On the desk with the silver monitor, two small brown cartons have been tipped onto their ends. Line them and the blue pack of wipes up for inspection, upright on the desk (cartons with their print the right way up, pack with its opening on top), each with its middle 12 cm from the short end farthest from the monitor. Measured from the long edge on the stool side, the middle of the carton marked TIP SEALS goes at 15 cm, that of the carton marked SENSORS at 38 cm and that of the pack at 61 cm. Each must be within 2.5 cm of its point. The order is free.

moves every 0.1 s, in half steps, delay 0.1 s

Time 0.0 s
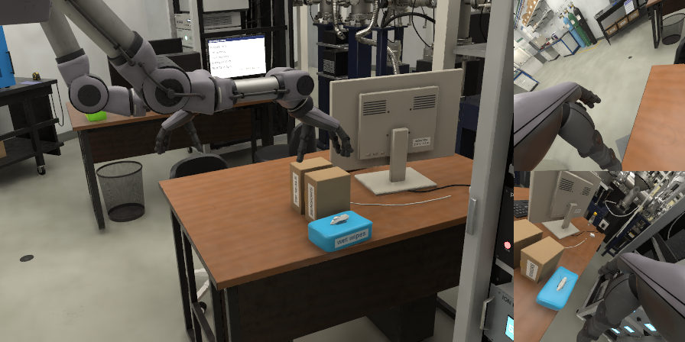C521 R531598544501600499593500537096t515488623i526605624m505606625r484606622l460602603e448537480 L431610605505600503596496473096t515512623i526395624m505394625r484394622l460398603e386553553

hold
R501500494503502499500 L505494503501504498500
R502502483505508496500 L513486505502508492500
R504504468508514493500 L526478507505516487500
R502504458515520490500 L535470512505522482500
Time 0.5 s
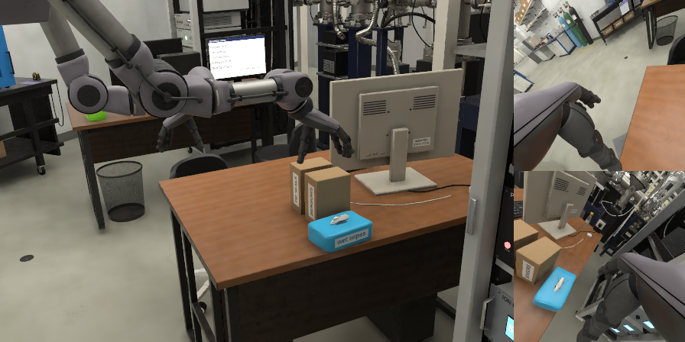C521 R531599542502600501594498534096t515488623i526605624m505606625r484606622l460602603e447539479 L433608606508600503595494470096t515512623i526395624m505394625r484394622l460398603e386553552

R503502449516522488500 L541464513506526481500
R501502444517524486500 L543460514507528479500
R498498440519524485500 L545460513508528477500
R492492439520524484500 L546460516509528475500
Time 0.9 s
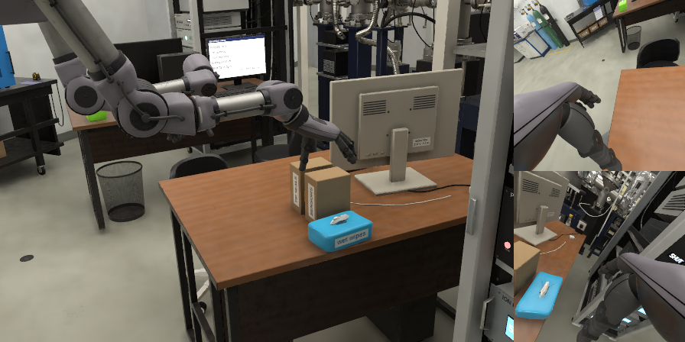C521 R532599530514598513598485514096t515488623i526605624m505606625r484606622l460602603e438546471 L444599609525597505584480450096t515512623i526395624m505394625r484394622l460398603e385554550

R489486440520522484500 L546460516508528477500
R486482438521520482500 L545460518508528477500
R480474437521518482500 L546460516506530476500
R472468442521516482500 L543460517506528476500
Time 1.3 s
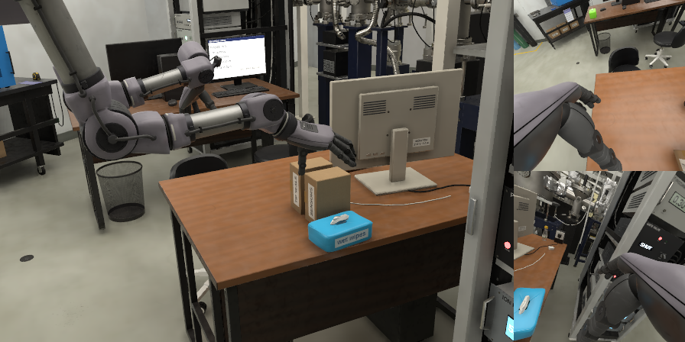C521 R530595517529592525596471495096t515488623i526605624m505606625r484606622l460602603e426552460 L454590613543590502567470432096t515512623i526395624m505394625r484394622l460398603e384554550

R469462444524514481500 L543460517508528477500
R462454443525514479500 L545460518508528477500
R455446448527510480500 L546462516508528477500
R450440455527506480500 L547460519509528475500
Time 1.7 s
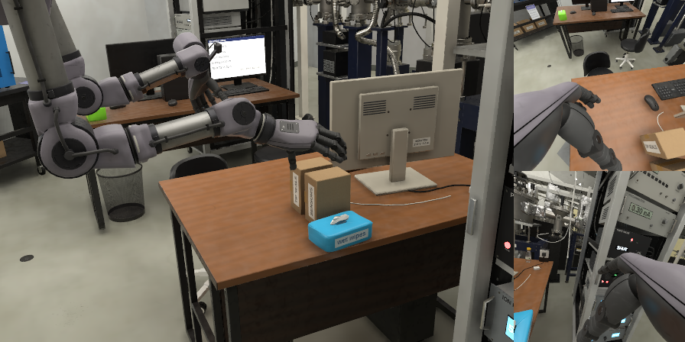C521 R523585505545581537589460479096t515488623i526605624m505606625r484606622l460602603e412556448 L465581616557582496544464418096t515512623i526395624m505394625r484394622l460398603e383554553

R447434460527504480500 L545460518506528476500
R443430467526502482500 L545460518506530476500
R442430473526498485500 L547460519508528477500
R442430478526496485500 L547460519508528477500
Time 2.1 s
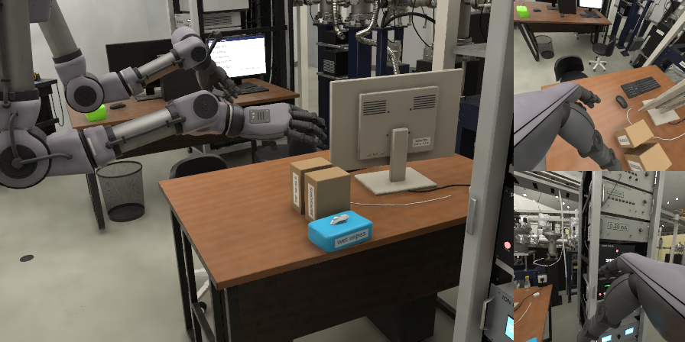C521 R511569497556565551583453468096t515488623i526605624m505606625r484606622l460602603e397554435 L476572620569571486518464409096t515512623i526395624m505394625r484394622l460398603e381554559

R441430484524496486500 L547462519506528476500
R438428489525494488500 L546460520506528476500
R441432491524492490500 L547460519508528477500
R446434491522490489500 L550460518508528477500
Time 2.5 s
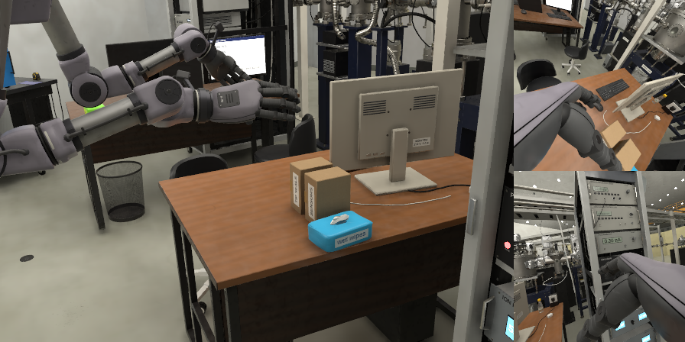C521 R499555495560551562580452463096t515488623i526605624m505606625r484606622l460602603e385550425 L485564623575561475496467406096t515512623i526395624m505394625r484394622l460398603e381552569

R454448496516492491500 L548464521506528476500
R467462498512494495500 L548462521506528476500
R482476499508496498500 L548460521506528476500
L550462518506528476500
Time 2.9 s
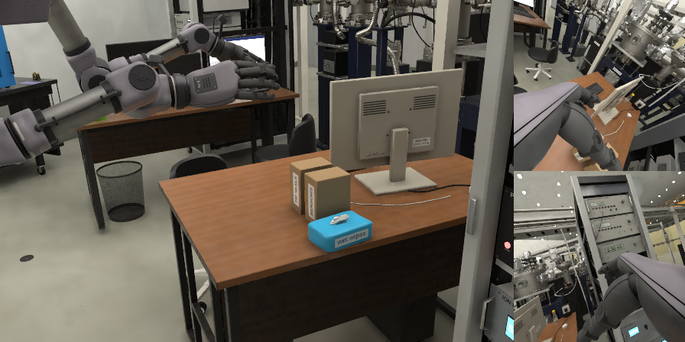C521 R488542494558538572579452461096t515488623i526605624m505606625r484606622l460602603e378545418 L498554627578547459466476409096t515512623i526395624m505394625r484394622l460398603e384548579

R500500500 L549464519507528479500
L549462522508530477500
L549462522508528477500
L549462519507526479500
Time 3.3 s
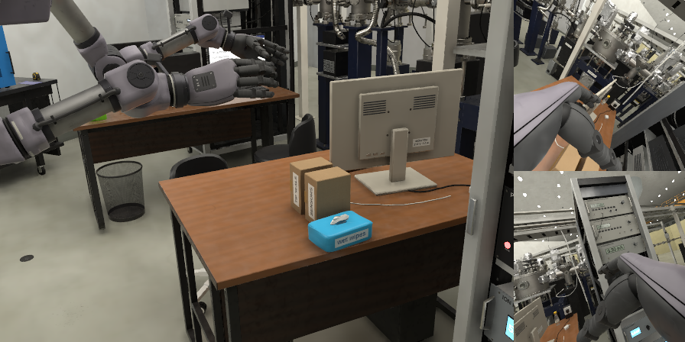C521 R488541493558537572579452461096t515488623i526605624m505606625r484606622l460602603e378545417 L508545630575536444444489418096t515512623i526395624m505394625r484394622l460398603e390542589

R500500500 L540470515504522484500
L527478513502516488500
L514488508502508492500
L505494503
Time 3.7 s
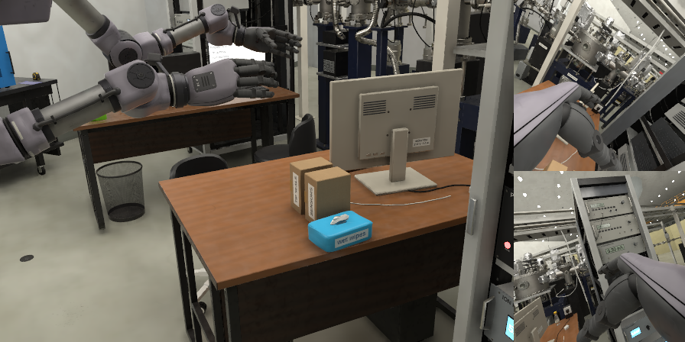C521 R488541494558537572579452461096t515488623i526605624m505606625r484606622l460602603e378545417 L516538633570529434432500427096t515512623i526395624m505394625r484394622l460398603e399533597

hold
hold
hold
B499502498
B497509494
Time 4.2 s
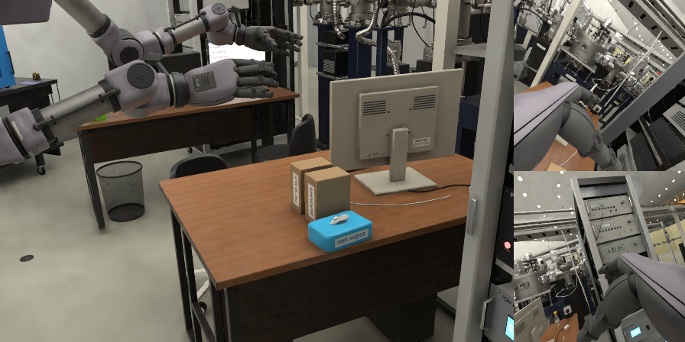C521 R488542494558537572579452461096t515488623i526605624m505606625r484606622l460602603e378545417 L516538633570529434431500427096t515512623i526395624m505394625r484394622l460398603e400532598

B495518488
B492528481
B490537475
B488544470
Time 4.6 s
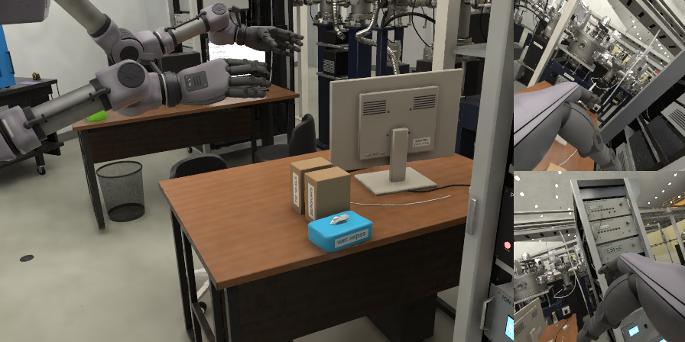C521 R485541495560538571578452459096t515488623i526605624m505606625r484606622l460602603e371545423 L516538633568529433430500429096t515512623i526395624m505394625r484394622l460398603e399532603

B486549466
L500500500500502500500 B485555462
B484559459
B483563456
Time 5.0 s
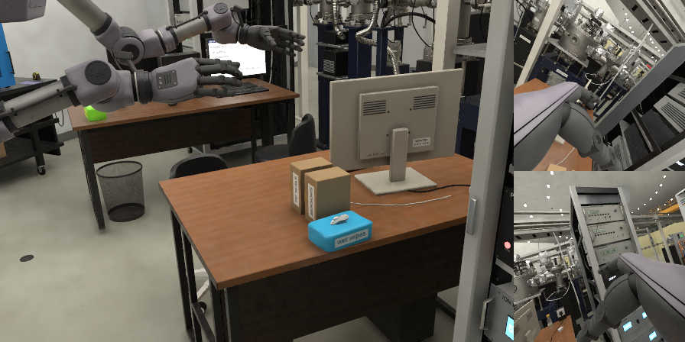C521 R470542502567538564573452451096t515488623i526605624m505606625r484606622l460602603e350545442 L517538636560529425422500438096t515512623i526395624m505394625r484394622l460398603e397532618

B482566454
B482567454
B483565456
B484562457
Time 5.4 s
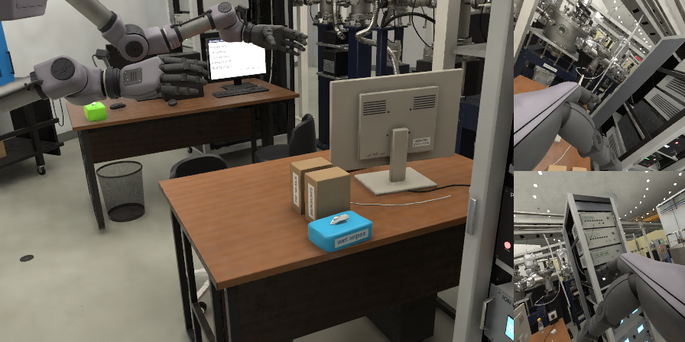C521 R453542514575538554565452441096t515488623i526605624m505606625r484606622l460602603e326545470 L518538641548529417414500449096t515512623i526395624m505394625r484394622l460398603e397532639

B485559459
B485554462
B486550465
B488542471
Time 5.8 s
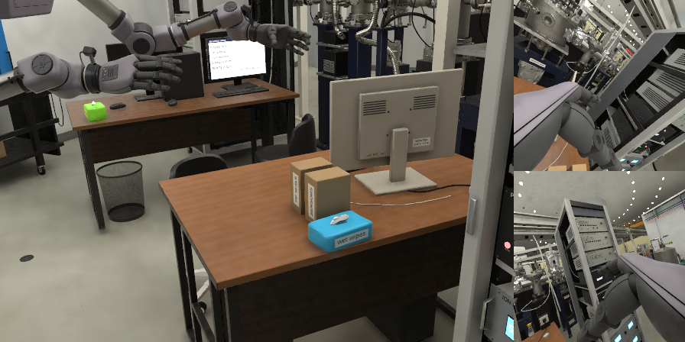C521 R440541527582538544557452433096t515488623i526605624m505606625r484606622l460602603e308545499 L520538643537529412408500461096t515512623i526395624m505394625r484394622l460398603e400532657

B490534476
B492527481
B495518487
B497509493
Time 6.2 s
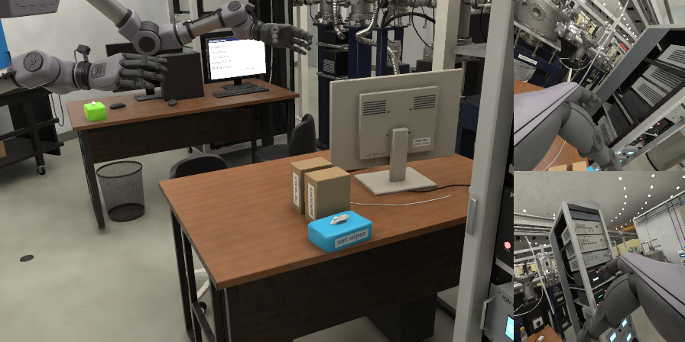C521 R432542535585537538552452429096t515488623i526605624m505606625r484606622l460602603e299545518 L521538645531529409405500468096t515512623i526395624m505394625r484394622l460398603e402532668

hold
hold
hold
hold
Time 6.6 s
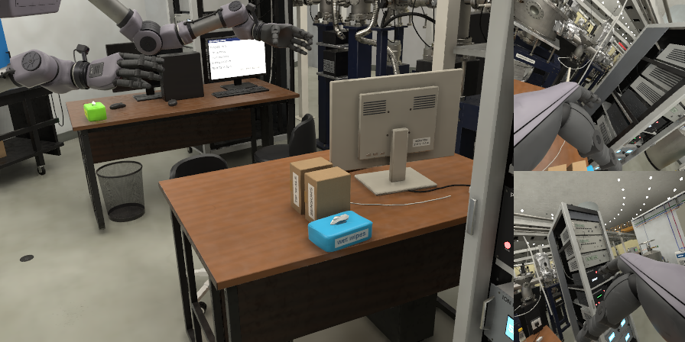C521 R431542536585537536551452429096t515488623i526605624m505606625r484606622l460602603e297545521 L521538645529529409405500469096t515512623i526395624m505394625r484394622l460398603e403532670

hold
R500502500 L500502500
R500508500e500508500 L500508500e500508500
R500514500e500516500 L500514500e500516500
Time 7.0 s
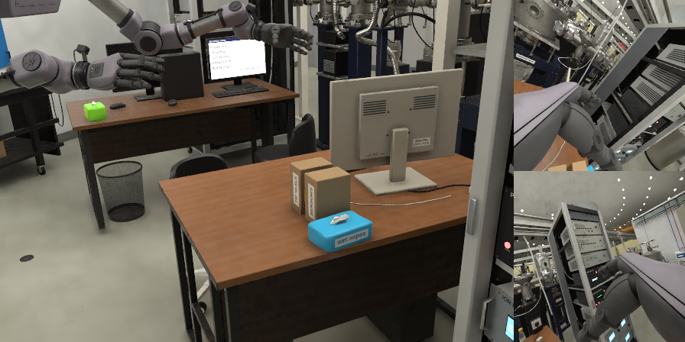C521 R431542536585537536551452429096t515488623i526605624m505606625r484606622l460602603e297545521 L522538645530529409405500469096t515512623i526395624m505394625r484394622l460398603e403532670

R500520500e500522500 L500520500e500522500
R500526500e500528500 L500526500e500528500
R500536500e500536500 L500536500e500536500
R500542500e500540500 L500542500e500540500
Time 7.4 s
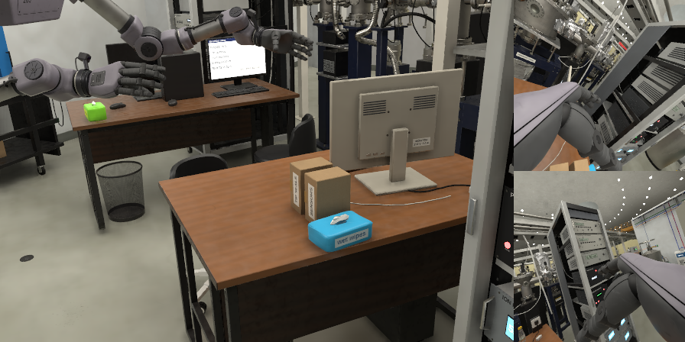C521 R431547536585537536551452429096t515488623i526605624m505606625r484606622l460602603e297550521 L522544645529529409405500469096t515512623i526395624m505394625r484394622l460398603e403537670

R500546500e499540502 L500546500e500542500
R500548500e498540504 L500548500e500540500
R500546500e499540502 L500546500e500540500
R500544500e499540502 L500542500e500540500
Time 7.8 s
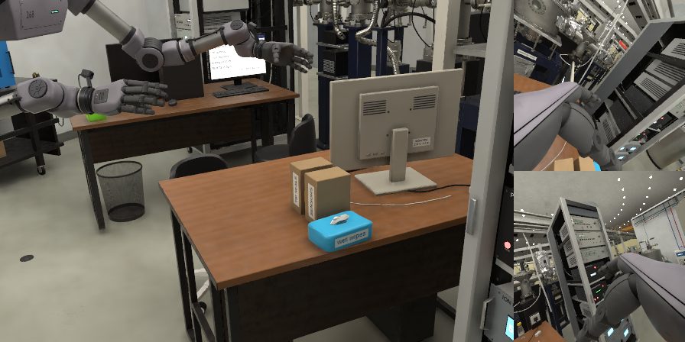C521 R431558536585537536551452429096t515488623i526605624m505606625r484606622l460602603e297559522 L521554645529529409405500469096t515512623i526395624m505394625r484394622l460398603e403546670

R500542500e500540500 L500540500e500540500
R500540500e500540500 L500540500e500540500
R500536500e501540498 L500538500e500540500
R500538500e500540500 L500538500e500540500
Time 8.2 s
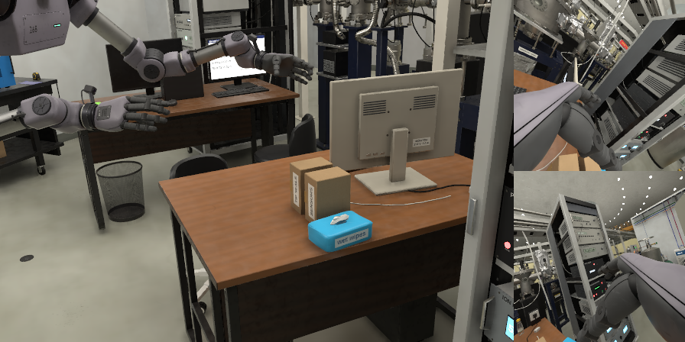C521 R431567536585537536551452429096t515488623i526605624m505606625r484606622l460602603e297568522 L521564645529529409405500469096t515512623i526395624m505394625r484394622l460398603e403555670

R500542500e500540500 L500542500e500542500
R500542500e500540500 L500542500e500542500
R500538500e501540498 L500538500e500540500
R500540500e500540500 L500538500e500540500
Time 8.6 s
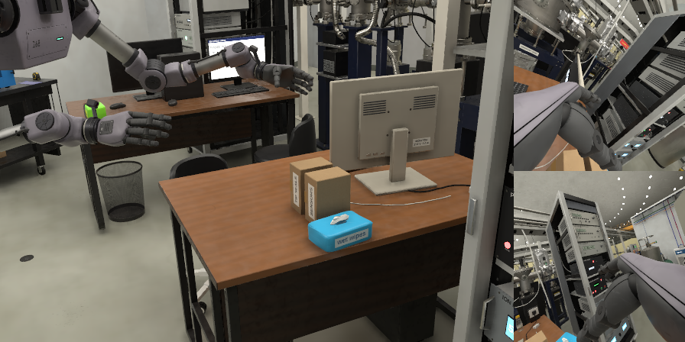C521 R431576536585537536551452429096t515488623i526605624m505606625r484606622l460602603e297577522 L521572645529529409405500469096t515512623i526395624m505394625r484394622l460398603e403564670

R500542500e500542500 L500542500e500542500
R500540500e501542498 L500540500e500542500
R500540500e500542500 L500542500e500542500
R500540500e500540500 L500540500e500540500
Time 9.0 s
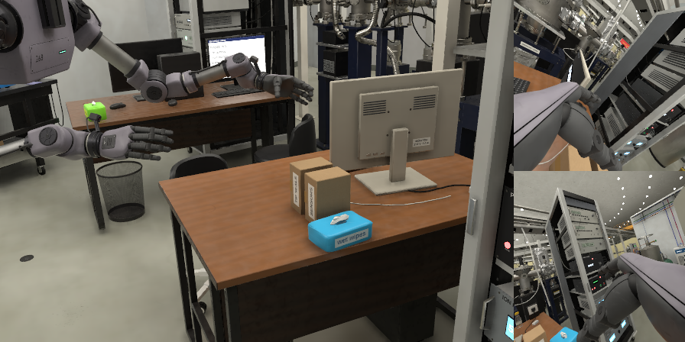C521 R431585536585537536551452429096t515488623i526605624m505606625r484606622l460602603e297586522 L521581645529529409405500469096t515512623i526395624m505394625r484394622l460398603e403573670

R500540500e500540500 L500540500e500540500
R500538500e501538498 L500538500e500538500
R500538500e501540498 L500538500e500540500
R500540500e500540500 L500540500e500540500
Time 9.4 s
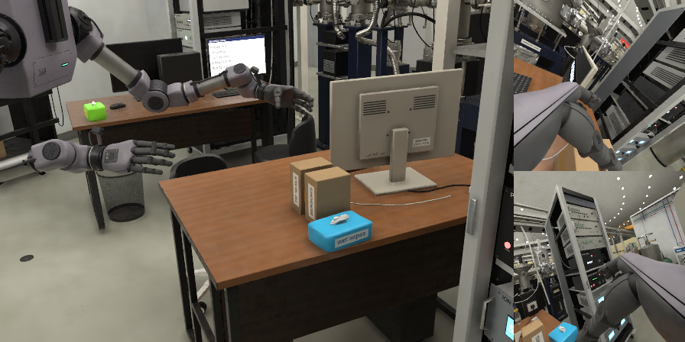C521 R431594536585537536551452429096t515488623i526605624m505606625r484606622l460602603e297594522 L522590645529529409405500469096t515512623i526395624m505394625r484394622l460398603e403581670

R500540500e500540500 L500540500e500540500
R500542500e500540500 L500542500e500540500
R500540500e500540500 L500540500e500540500
R498540499e500538500 L500540500e500540500
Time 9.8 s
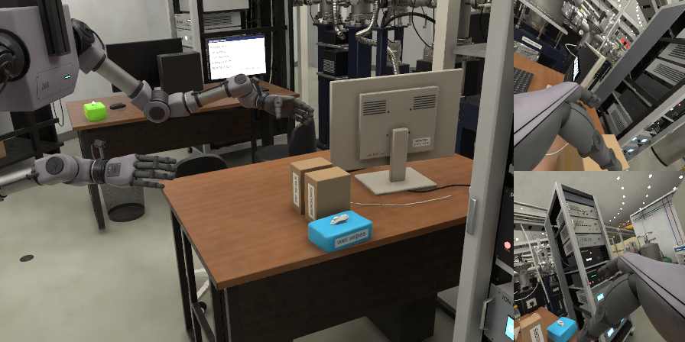C521 R431603536585537536551452429096t515488623i526605624m505606625r484606622l460602603e297603522 L522599645529529409405500469096t515512623i526395624m505394625r484394622l460398603e403590670

R500540500e500540500 L500540500e500540500
R500540500e500542500 L500540500e500540500
R500538500e501540498 L500538500e500540500
R500540500e500540500 L500540500e500540500
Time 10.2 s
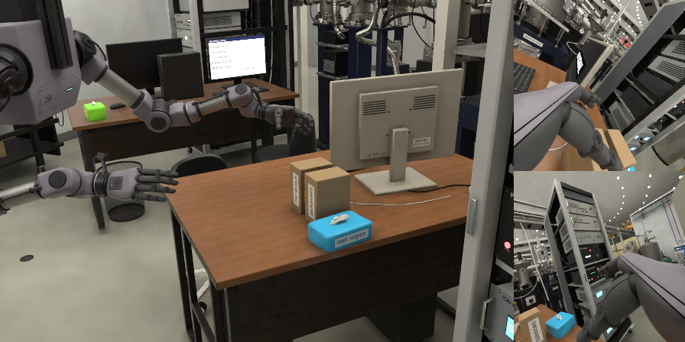C521 R431611536585537536551452429096t515488623i526605624m505606625r484606622l460602603e297612522 L521608645529529409405500469096t515512623i526395624m505394625r484394622l460398603e403599670

R500540500e500540500 L500540500e500540500
R500538500e500540500 L500538500e500540500
R500540500e500540500 L500540500e500540500
R500540500e500540500 L500540500e500540500
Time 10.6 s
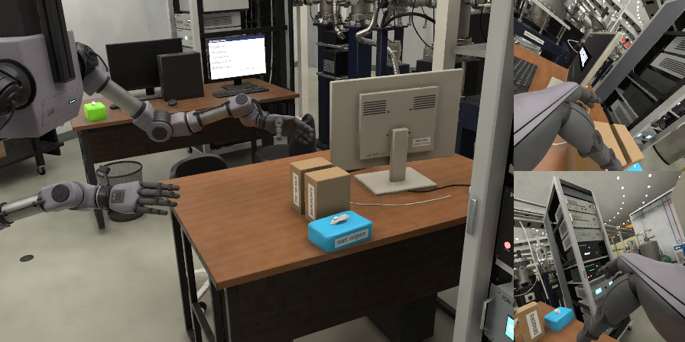C521 R431620536585537536551452429096t515488623i526605624m505606625r484606622l460602603e297621522 L521617645529529409405500469096t515512623i526395624m505394625r484394622l460398603e403608670

R500540500e500540500 L500540500e500540500
R500536500e501540498 L500536500e500540500
R500530500e503540495 L500528500e501540503
R500520500e503532495 L500520500e501530503
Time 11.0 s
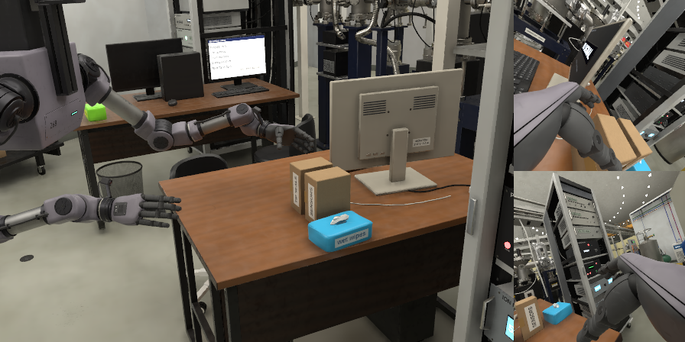C521 R431628536585537536551452428096t515488623i526605624m505606625r484606622l460602603e297630522 L521625645529529409405500469096t515512623i526395624m505394625r484394622l460398603e403617670

R500514500e501518498 L500514500e500518500
hold
hold
hold
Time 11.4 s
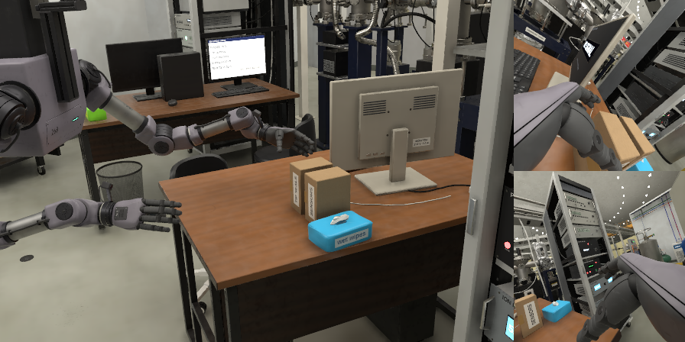C521 R431631536585537536551452429096t515488623i526605624m505606625r484606622l460602603e297635521 L521627645530529409405500469096t515512623i526395624m505394625r484394622l460398603e403621670

L500504500
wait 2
Lt500502500i500497499m500499500
Lt500509496i501489494m500493496r500497498l500499499
Lt500517491i502482489m500484490r499492496l499493496
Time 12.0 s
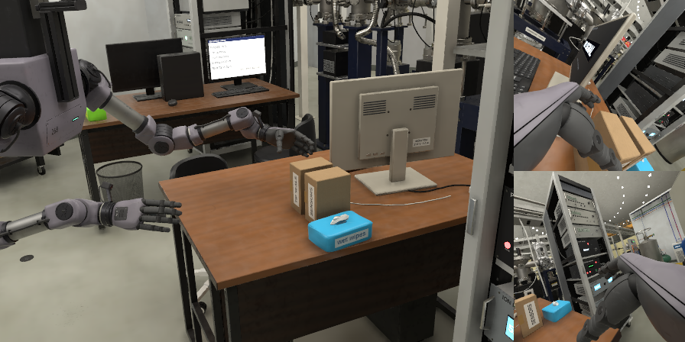C521 R431631536585537536551452429096t515488623i526605624m505606625r484606622l460602603e297634521 L521627645529529409405500469096t515512623i526395624m505394625r484394622l460398603e403621670

Lt500520488i502479485m500477484r498483489l497487490
Lt500518488i502482485m500483487r498477483l495480482
Lt500511491i501489489l496481481
Li501494493m500494494r499490491l497487486
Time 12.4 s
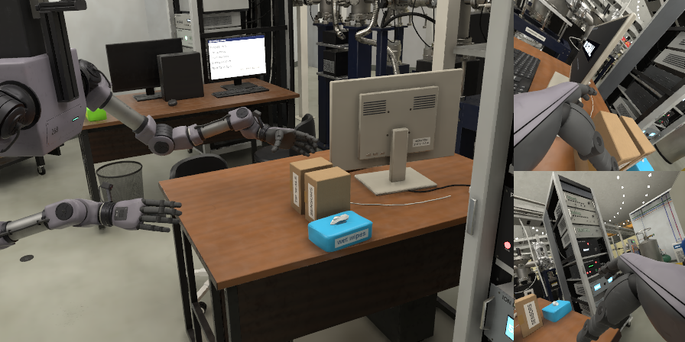C521 R431631536585537536551452429096t515488623i526605624m505606625r484606622l460602603e297634521 L521627645529529409405500469096t515533612i528374612m505372611r482378612l458388596e403621670

Lr500496496
Li500499498l499497496
L500514500
L501532498
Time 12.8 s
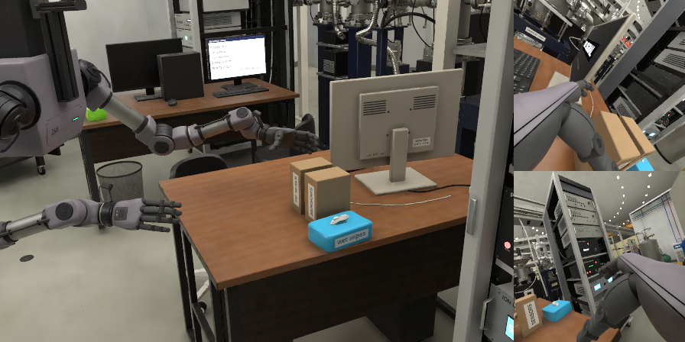C521 R431631536585537536551452429096t515488623i526605624m505606625r484606622l460602603e297634521 L521627645529529409405500469096t515538607i529368605m505367606r481367602l455375582e403621670

L501552498
L503568499
L504566497
L502552496
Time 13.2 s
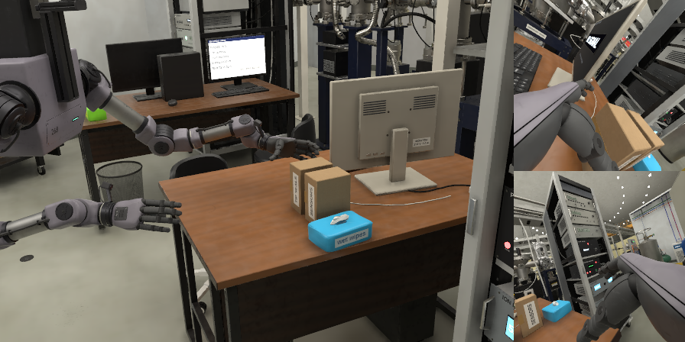C521 R431631536585537536551452429096t515488623i526605624m505606625r484606622l460602603e297634521 L522638645529529409405500469096t515538607i529368604m505366605r481367602l455375581e403621668

L501526498
L500510500
hold
hold
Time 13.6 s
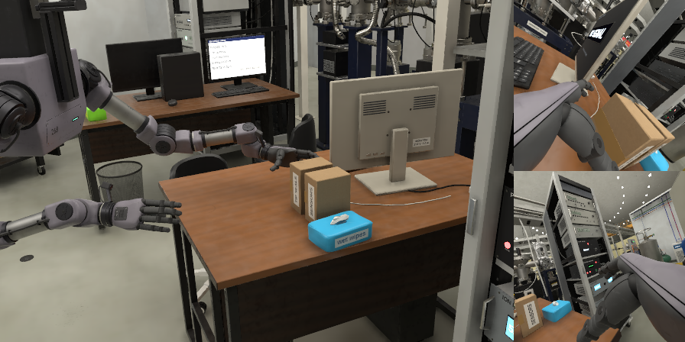C521 R431631536585537536551452429096t515488623i526605624m505606625r484606622l460602603e297634521 L522645645529529409405500469096t515538607i529368604m505366605r481367602l455374581e405621667

L505508487
L511514472
L516516461
L519516456502500501500
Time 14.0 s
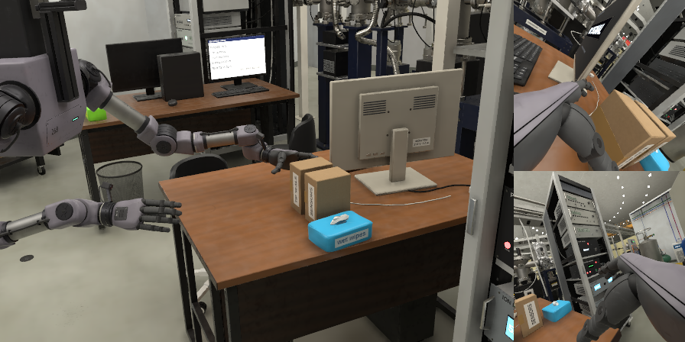C521 R431631536585537536551452429096t515488623i526605624m505606625r484606622l460602603e297634521 L523647642529529409405500469096t515538607i529368604m505366605r481367602l455374581e406620665

L517516459
L515514465
L511512472
L511510476
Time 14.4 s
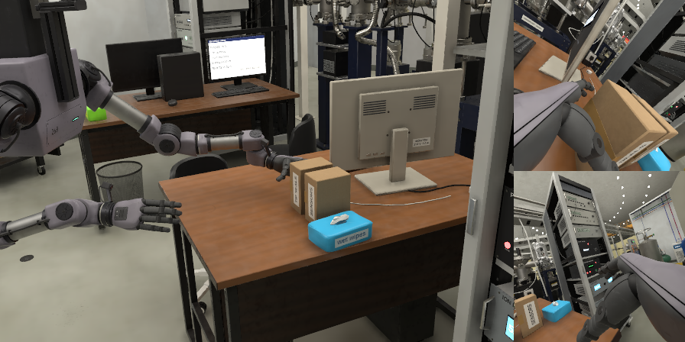C521 R431631536585537536551452429096t515488623i526605624m505606625r484606622l460602603e297634521 L527650632529530409405500470096t515538607i529368604m505366605r481367602l455374581e411618658

L506506485
hold
hold
Lt500499500i500502502m500502502r500502502l500502503
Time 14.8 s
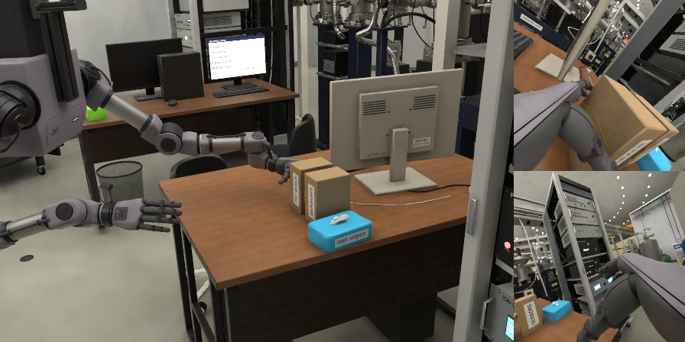C521 R431631536585537536551452429096t515488623i526605624m505606625r484606622l460602603e297634521 L528652630529530409405500469096t515538607i529368604m505366605r481367602l455374581e412617656

Lt500497502i499505505m500505505r501506505l501504506
Lt500496503m500505505
Lt500494504i499505505m500505505r501505505l501504505
Lt500495504i499506505m500506505r501505504l501504505
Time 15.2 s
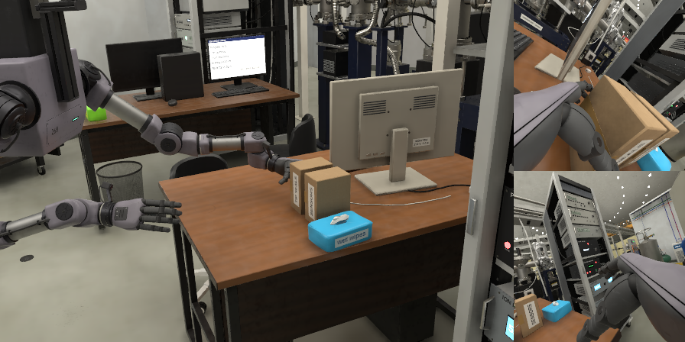C521 R431631536585537536551452429096t515488623i526605624m505606625r484606622l460602603e297634521 L528652630529530409405500469096t515535609i528372609m505371610r482372606l456378586e412617656

Lt500496504i499506505m500506504r501505504l501504505
Lt500496505i500501501m500506505r501505504l501505505
Lt500495504m500505504r500505504l501505505
Lt500496503i500499498m500505504r500504504l501505504
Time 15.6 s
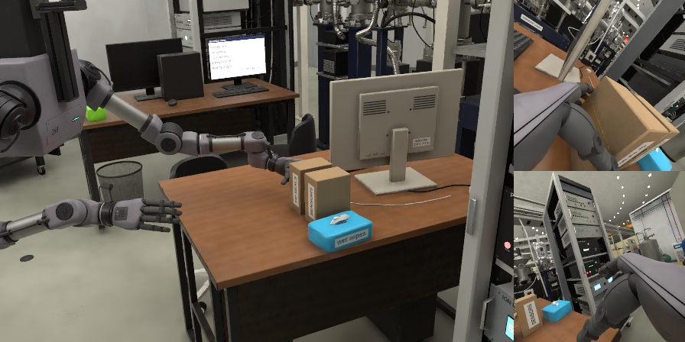C521 R431631536585537536551452429096t515488623i526605624m505606625r484606622l460602603e297634521 L528651630529530409405500469096t515529615i528376612m505378616r482378611l457384592e412617656

Lt500497502m500506504r501505504l501504504
Lt500498501m500501500r501505504l501505504
Li500499500r501507504l501504504
Lt500498500i500499499m500499499r501506504l501505503
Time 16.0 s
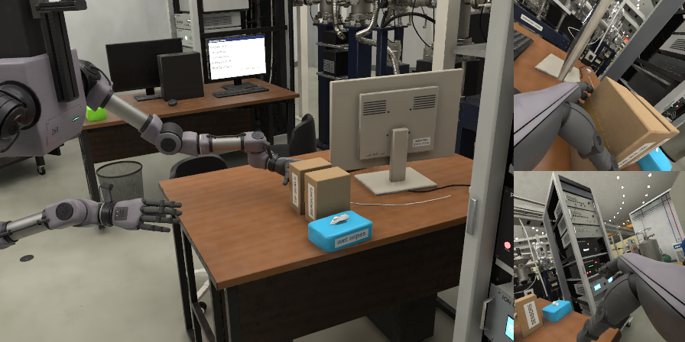C521 R431631536585537536551452429096t515488623i526605624m505606625r484606622l460602603e297634521 L528651630529530409405500469096t515525617i528375611m505382618r483383616l458390597e412617656

Lr500501500l501505503
Lt500497500l501506504
Lt500495502i500499499l501505503
Lt500495503i500498499l501505503
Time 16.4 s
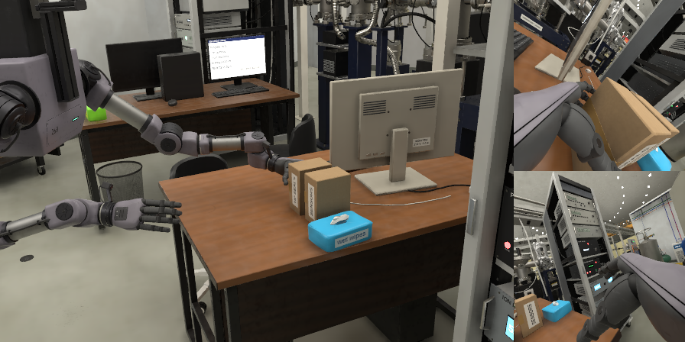C521 R431631536585537536551452429096t515488623i526605624m505606625r484606622l460602603e297634521 L528651630529530409405500469096t516522618i528375610m505381618r483385617l460398603e412617656

Lt500495503
Lt500499501l501504502
Lt499492502i500504502m500504501r500498498l497486490
Lt500479505i500510505m500507502
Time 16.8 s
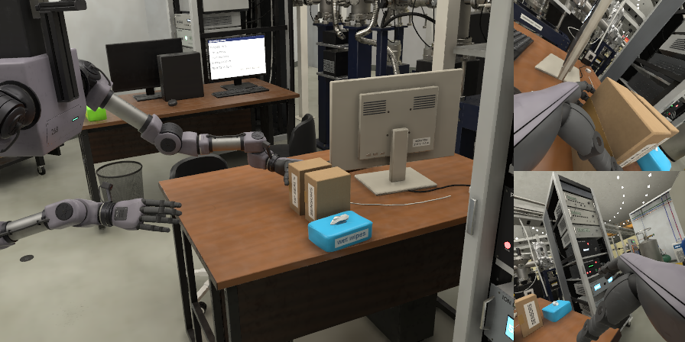C521 R431631536585537536551452429096t515488623i526605624m505606625r484606622l460602603e297634521 L528652630529530409405500469096t516519620i528373609m505381618r483384616l461403606e412617656

Lt500468505i500514506m500510502r500499499
Li500511505m500509502r500505502
Li500509504m500513503r500507503l500500501
Li500508505m500514504r500508503
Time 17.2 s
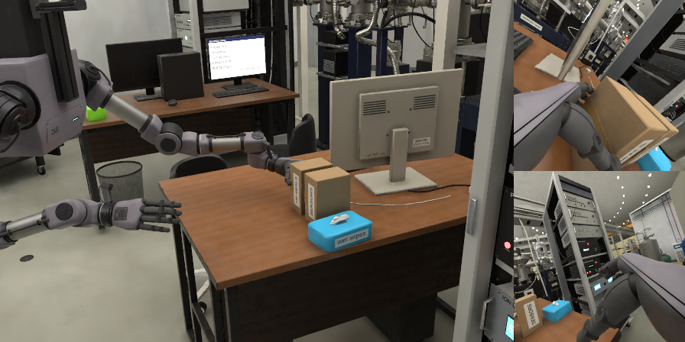C521 R431631536585537536551452429096t515488623i526605624m505606625r484606622l460602603e297634521 L528652630529530409405500469096t515510622i528381613m505382618r483382615l458388595e412617656

Li500508504
Li500508503
Li500508503
Li500507503
hold
L500490500
L499476502499500502500
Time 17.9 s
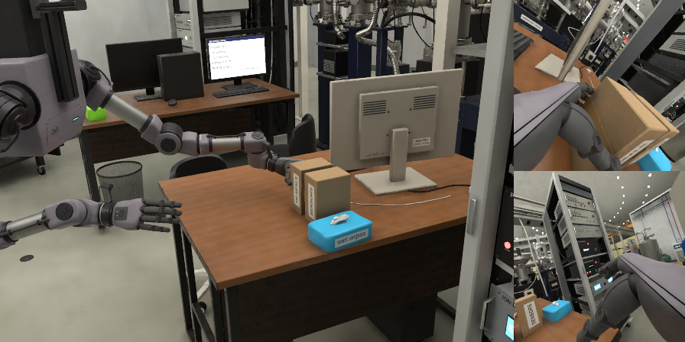C521 R431631536585537536551452429096t515488623i526605624m505606625r484606622l460602603e297634521 L528651630529530409405500469096t515510622i527382614m505383619r483383615l458389597e412617656

L498466508i501506503
L497462514498500499500
L496462516
L496470512i501506502r500507503
